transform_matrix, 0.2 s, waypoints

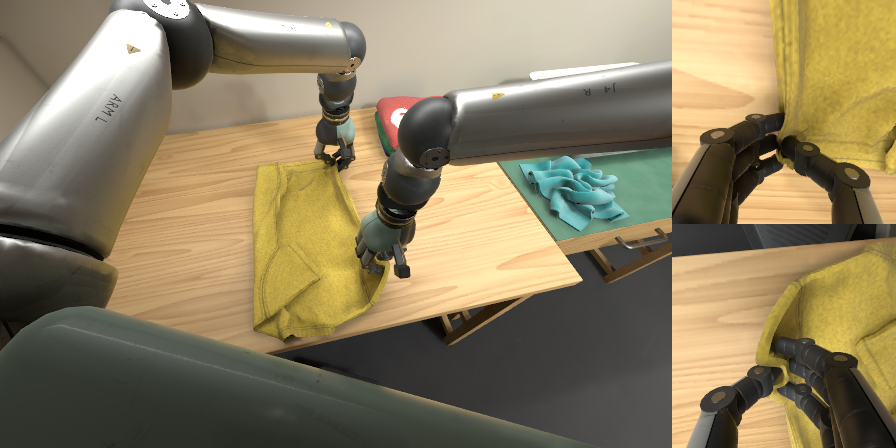R 401 4 73, -4 8 -100, -43 90 9, 2, tips 0 -9 145, 23 1 146, 0 10 148, -23 -2 145. L 673 160 46, 6 5 -100, -43 90 1, 0, tips 0 6 142, 23 -6 144, 0 -12 146, -23 -6 144. Base. Head 14 56. Camera 125 17 594, 54 14 -83, 24 -97 0
right matrix: -0.904 -0.425 -0.041 0.401 -0.427 0.901 0.077 0.004 0.004 0.087 -0.996 0.073; gripper: 0.002; thumb: 0.000 -0.009 0.145; index: 0.023 0.001 0.146; middle: 0.000 0.010 0.148; ring: -0.023 -0.002 0.145
left matrix: -0.899 -0.434 0.065 0.673 -0.431 0.901 0.047 0.160 -0.079 0.014 -0.997 0.046; gripper: 0.000; thumb: 0.000 0.006 0.142; index: 0.023 -0.006 0.144; middle: 0.000 -0.012 0.146; ring: -0.023 -0.006 0.144
base: 0.000 0.000 0.000
head: 0.245 0.978

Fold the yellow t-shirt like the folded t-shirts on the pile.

right matrix: -0.904 -0.425 -0.044 0.393 -0.427 0.900 0.085 0.021 0.003 0.096 -0.995 0.087; gripper: 0.000; thumb: 0.000 0.003 0.140; index: 0.023 -0.002 0.144; middle: 0.000 0.000 0.144; ring: -0.023 -0.003 0.144
left matrix: -0.899 -0.434 0.063 0.669 -0.431 0.901 0.047 0.169 -0.077 0.015 -0.997 0.054; thumb: 0.000 0.003 0.140; index: 0.023 -0.007 0.144; middle: 0.000 -0.007 0.145
